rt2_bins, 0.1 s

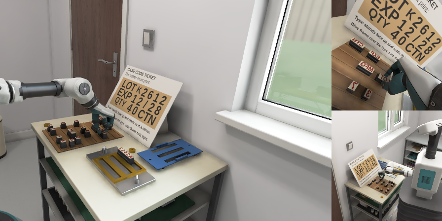R 450 -408 37, 0 0 -100, 97 -26 0, 4, tips 15 33 124, 16 60 125, 6 44 68, -10 40 61, -21 39 55. Base. Camera -153 -1079 458, 80 50 -33, 55 -83 11

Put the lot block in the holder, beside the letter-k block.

0 127 125 135 128 128 128 255 128 128 128 128 128 128 128 128 128 128 128 128 128 128 128 128 128 128
